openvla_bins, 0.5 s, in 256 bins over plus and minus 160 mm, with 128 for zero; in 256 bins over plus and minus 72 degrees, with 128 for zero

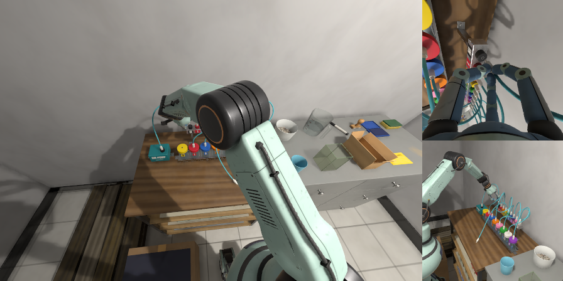R -129 -111 795, 10 4 99, 13 -99 3, 5, tips 0 -12 147, 8 3 143, -10 3 144. Base. Head -6 50. Camera 1552, 0 -64 -77

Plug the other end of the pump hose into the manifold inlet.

127 128 130 128 128 128 0 128 128 128 128 128 128 128 128 128 128 128 128 128 128
